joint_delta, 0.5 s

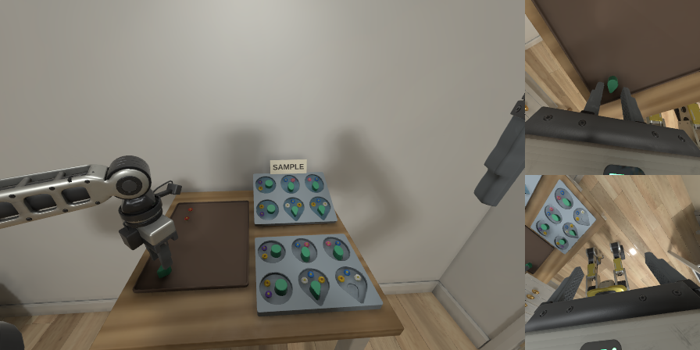R joints 140 37 -102 102 -47 101 -115, 344 -138 334, 0 0 -100, 0 -100 0, 110. L joints 114 98 -117 131 86 -89 28, 284 373 54, 0 0 -100, -12 -99 0, 32. Torso joints 331. Base. Camera 121 40 430, 78 39 -49, 44 -90 0

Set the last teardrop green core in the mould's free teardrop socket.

L484499488497483521500500 B500500500
